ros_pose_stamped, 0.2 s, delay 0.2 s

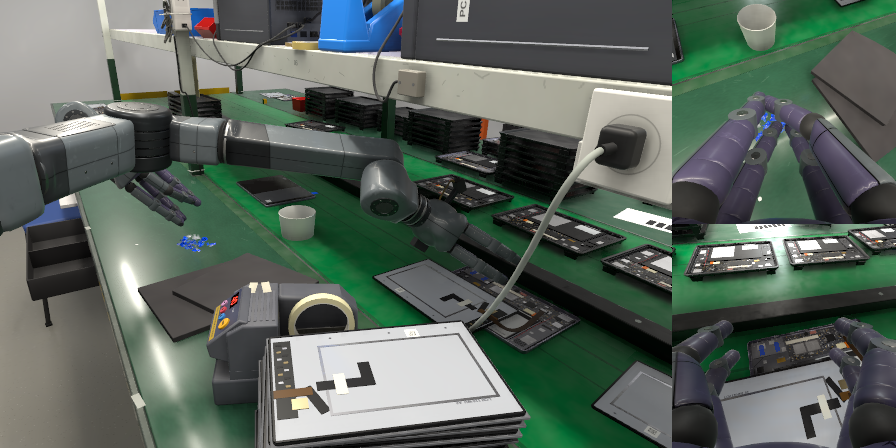R 615 -819 827, 45 -69 -57, -82 -57 3, 129, tips 22 -74 176, 22 74 176, -22 74 176, -22 -74 176. L 614 -164 854, 22 -65 -73, -94 -34 2, 0, tips 22 -20 173, 22 -34 189, -22 -11 187, -22 11 187. Camera -264 -739 1239, 89 22 -39, 24 -97 1
right_pose: {position: {x: 0.6150, y: -0.8185, z: 0.8266}, orientation: {x: 0.787, y: -0.406, z: 0.404, w: 0.228}}
right_gripper: {position: 0.1288}
right_thumb: {thumb_x: 0.0221, thumb_y: -0.0742, thumb_z: 0.1757}
right_index: {index_x: 0.0221, index_y: 0.0738, index_z: 0.1761}
right_middle: {middle_x: -0.0221, middle_y: 0.0738, middle_z: 0.1761}
right_ring: {ring_x: -0.0221, ring_y: -0.0738, ring_z: 0.1761}
left_pose: {position: {x: 0.6136, y: -0.1639, z: 0.8542}, orientation: {x: 0.762, y: -0.532, z: 0.298, w: 0.219}}
left_gripper: {position: 0.0000}
left_thumb: {thumb_x: 0.0221, thumb_y: -0.0196, thumb_z: 0.1726}
left_index: {index_x: 0.0221, index_y: -0.0338, index_z: 0.1895}
left_middle: {middle_x: -0.0221, middle_y: -0.0108, middle_z: 0.1869}
left_ring: {ring_x: -0.0221, ring_y: 0.0108, ring_z: 0.1869}

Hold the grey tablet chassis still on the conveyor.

right_pose: {position: {x: 0.6535, y: -0.8398, z: 0.8239}, orientation: {x: 0.782, y: -0.420, z: 0.404, w: 0.221}}
right_gripper: {position: 0.1293}
right_thumb: {thumb_x: 0.0221, thumb_y: -0.0744, thumb_z: 0.1756}
right_index: {index_x: 0.0221, index_y: 0.0743, index_z: 0.1760}
right_middle: {middle_x: -0.0221, middle_y: 0.0743, middle_z: 0.1760}
right_ring: {ring_x: -0.0221, ring_y: -0.0742, ring_z: 0.1760}
left_pose: {position: {x: 0.6149, y: -0.1760, z: 0.8536}, orientation: {x: 0.764, y: -0.536, z: 0.292, w: 0.208}}
left_thumb: {thumb_x: 0.0221, thumb_y: -0.0421, thumb_z: 0.1524}
left_index: {index_x: 0.0221, index_y: -0.0226, index_z: 0.1886}
left_middle: {middle_x: -0.0221, middle_y: -0.0106, middle_z: 0.1869}
left_ring: {ring_x: -0.0221, ring_y: 0.0106, ring_z: 0.1869}
